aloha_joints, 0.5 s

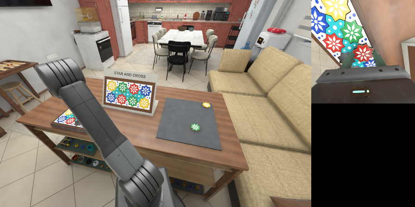R joints -38 54 58 0 69 -5, 599 341 52, 0 -1 -100, 68 -73 0, 58. Torso joints 342. Base. Camera -85 -16 633, 75 -16 -64, -21 -98 0
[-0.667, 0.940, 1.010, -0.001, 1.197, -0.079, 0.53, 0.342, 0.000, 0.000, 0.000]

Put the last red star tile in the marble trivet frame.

[-0.669, 0.947, 1.022, -0.009, 1.173, -0.073, 0.44, 0.342, 0.000, 0.000, 0.000]
